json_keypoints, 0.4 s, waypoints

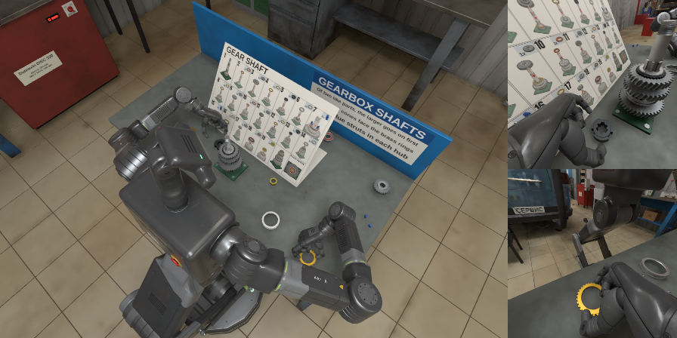R 240 -332 786, -40 -33 -86, -64 77 0, 35, tips 16 12 112, 15 80 113, 6 44 71, -10 40 63, -21 39 57. L 410 296 842, -31 -40 -86, -80 60 0, 44, tips 15 -7 120, 15 -87 121, 6 -43 74, -10 -40 66, -21 -39 59. Base. Camera -97 -366 1924, 38 33 -86, 65 -76 -1
{"right": {"points": [288.3, -292.2, 888.5, 257.6, -352.5, 785.8, 222.7, -310.5, 786.0], "thumb": [16.3, 12.4, 112.3], "index": [15.3, 80.3, 112.6], "middle": [6.3, 43.7, 71.1], "ring": [-10.1, 40.1, 63.1], "little": [-21.0, 39.1, 56.7]}, "left": {"points": [447.1, 344.0, 945.4, 385.1, 315.3, 841.7, 435.8, 277.0, 841.5], "thumb": [15.5, -6.7, 119.9], "index": [15.3, -87.2, 121.1], "middle": [5.7, -43.2, 74.3], "ring": [-10.0, -39.9, 65.6], "little": [-21.1, -38.8, 59.3]}, "base": [0.0, 0.0, 0.000]}

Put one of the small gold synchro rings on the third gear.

{"right": {"points": [287.8, -292.8, 892.4, 252.1, -347.3, 789.7, 226.9, -316.9, 789.9], "thumb": [15.0, 22.1, 110.8], "index": [16.3, 71.4, 109.6], "middle": [6.3, 43.7, 66.4], "ring": [-10.0, 40.3, 58.6], "little": [-21.0, 39.9, 53.3]}, "left": {"points": [447.3, 343.8, 945.4, 385.2, 315.1, 841.8, 435.9, 276.8, 841.5], "thumb": [15.6, -7.1, 119.9], "index": [15.3, -87.2, 121.2], "middle": [5.8, -43.2, 74.2], "ring": [-10.1, -39.9, 65.5], "little": [-20.8, -38.7, 59.3]}, "base": [-0.1, 0.0, 0.000]}
